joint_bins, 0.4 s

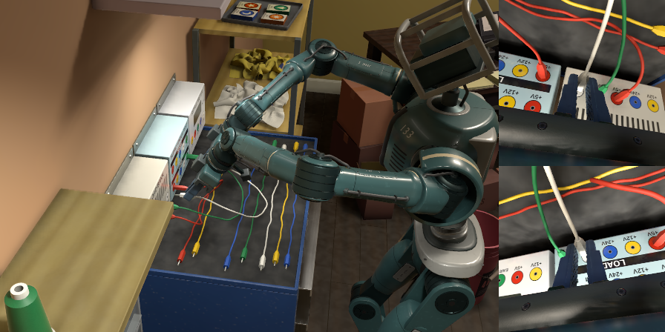R joints 104 12 -112 75 73 -62 73, 641 -43 84, 58 -3 -81, 3 100 -1, 13. L joints 109 25 -117 83 -103 56 -114, 643 134 99, 57 1 -82, -2 100 0, 13. Torso joints 442. Base. Camera 319 1377 1082, 11 -81 -57, -99 -15 3

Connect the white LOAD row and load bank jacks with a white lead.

124 126 127 121 127 133 121 0 124 126 126 121 130 121 120 0 128 128 128 128
